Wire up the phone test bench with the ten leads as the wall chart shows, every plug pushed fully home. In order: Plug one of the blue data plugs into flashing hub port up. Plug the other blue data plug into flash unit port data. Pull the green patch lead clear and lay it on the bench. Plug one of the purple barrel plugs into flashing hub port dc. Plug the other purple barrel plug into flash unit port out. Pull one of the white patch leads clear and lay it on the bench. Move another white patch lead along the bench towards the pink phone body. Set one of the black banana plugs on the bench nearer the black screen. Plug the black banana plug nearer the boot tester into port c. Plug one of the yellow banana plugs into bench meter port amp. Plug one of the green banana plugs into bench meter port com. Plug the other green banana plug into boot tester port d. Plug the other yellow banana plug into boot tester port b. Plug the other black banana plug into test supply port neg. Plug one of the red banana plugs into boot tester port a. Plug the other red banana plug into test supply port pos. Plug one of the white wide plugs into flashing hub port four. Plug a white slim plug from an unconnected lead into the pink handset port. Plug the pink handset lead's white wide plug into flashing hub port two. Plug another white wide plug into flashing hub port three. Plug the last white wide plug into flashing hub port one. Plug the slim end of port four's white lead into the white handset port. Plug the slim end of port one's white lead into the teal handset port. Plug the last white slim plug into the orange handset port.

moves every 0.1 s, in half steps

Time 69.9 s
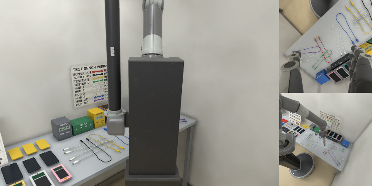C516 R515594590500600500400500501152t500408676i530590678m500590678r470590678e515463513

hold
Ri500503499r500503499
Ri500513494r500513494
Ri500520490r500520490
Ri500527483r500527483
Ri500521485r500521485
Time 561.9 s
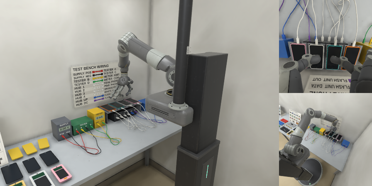C516 R471626649501600500426501433027t500473658i530624657m500524660r470623659e483511562

R502498499t500496500m500504500
R509494490t500489502m500513504
R518486480t500486510m500520517
R532474465t500476517m500524517
R546466450t500473514m500522510
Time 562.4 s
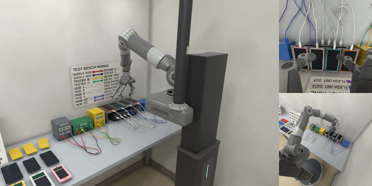C516 R476622643500600500426501433072t500454671i530624657m500549677r470623659e483505558

R562464437t500479508m500515503e522428456
R570466427e527426453
R574472420
R575480418498500499500
R575488418
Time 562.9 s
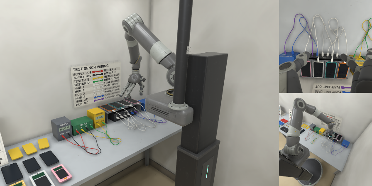C516 R496614622500600501426500433099t500437676i530624657m500560678r470623659e490486545

R574490420
R567490426
R557492438
R542496457
R525498474
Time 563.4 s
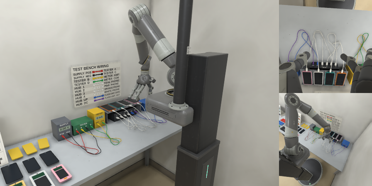C516 R511612605500600501426500433099t500437676i530624657m500560678r470623659e499474535

R511498488
R503500497
R500500500
hold
hold
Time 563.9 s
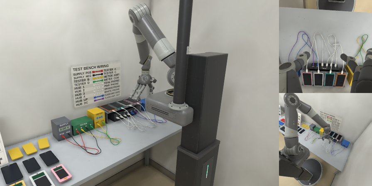C516 R512612604500600500426500433099t500437676i530624657m500560678r470623659e500474535

hold
hold
hold
hold
hold
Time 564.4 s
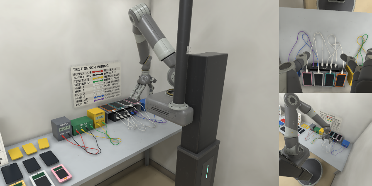C516 R512612604500600500426500433099t500437676i530624657m500560678r470623659e499474535

done
